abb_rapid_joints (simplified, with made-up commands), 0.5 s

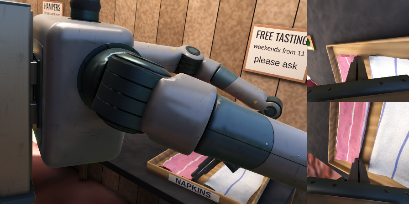R joints 73 35 -90 116 -86 62 -132, 445 -11 30, -24 47 -85, 40 -75 -53, 2. L joints 89 1 -115 55 -82 101 -99, 662 106 29, -25 47 -85, 40 -75 -53, 2. Torso joints 667. Base. Camera -117 -638 501, 48 83 -28, 88 -47 12
T_ROB_R: MoveAbsJ [73.2,35.1,-90.0,116.5,-86.4,62.1,-132.0], v10, fine, tool0;
T_ROB_R: g_MoveTo 1.9;
T_ROB_L: MoveAbsJ [89.3,1.0,-114.6,55.3,-81.7,100.6,-99.4], v10, fine, tool0;
T_ROB_L: g_MoveTo 2.0;
Set_torso [667.0];
Set_base [0.0,0.0,0.0];

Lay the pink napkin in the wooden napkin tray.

T_ROB_R: MoveAbsJ [73.1,34.8,-90.1,116.3,-86.5,62.1,-131.8], v10, fine, tool0;
T_ROB_R: g_MoveTo 0.1;
T_ROB_L: MoveAbsJ [89.3,1.2,-114.6,55.3,-81.7,100.6,-99.4], v10, fine, tool0;
T_ROB_L: g_MoveTo 0.2;
